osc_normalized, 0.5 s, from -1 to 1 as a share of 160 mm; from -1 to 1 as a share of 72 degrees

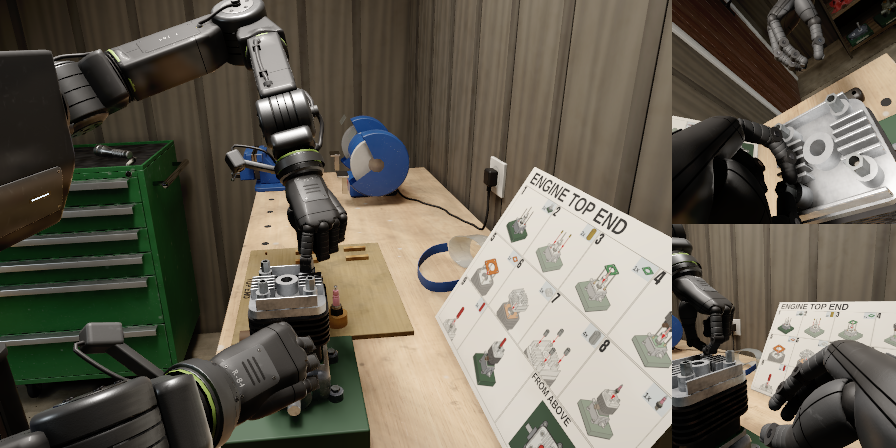R 482 -99 175, -18 76 -62, 79 49 36, 11, tips 13 27 105, 18 51 105, 3 51 105, -10 52 102, -23 53 92. L 481 78 187, -1 2 -100, -57 82 2, 0, tips 13 -29 90, 22 -45 92, 6 -36 55, -8 -33 50, -18 -33 44. Base. Camera 625 -478 462, -18 92 -35, 98 18 -4

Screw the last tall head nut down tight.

[0.001, -0.002, -0.001, 0.000, 0.000, 0.000, 0.73, 0.000, 0.000, 0.000, 0.000, 0.000, 0.000, 0.000, 0.000, 0.000, 0.000, 0.000, 0.000, 0.000, 0.000, 0.000, -0.010, -0.016, 0.001, -0.005, 0.010, -0.755, 1.00, 0.014, -0.005, 0.001, 0.001, -0.006, 0.009, -0.002, -0.006, -0.012, 0.000, -0.006, -0.006, -0.002, -0.006, -0.006, 0.000, 0.000, 0.000]
